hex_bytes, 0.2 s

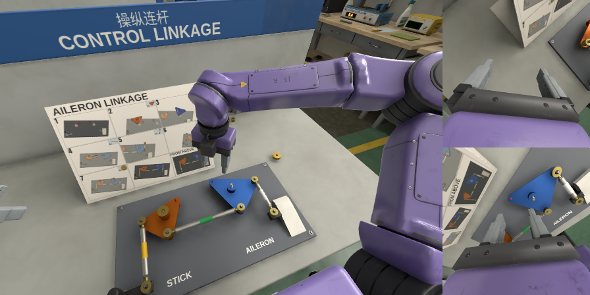R -18 393 319, -1 100 0, 94 1 -34, 50. L -497 393 207, 28 85 45, 85 0 -53, 94. Base. Head -20 46. Camera 541, 0 72 70, 100 0 0

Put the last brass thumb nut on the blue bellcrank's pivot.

9D19758007FD7FC667775800800800800800800000800800800800800
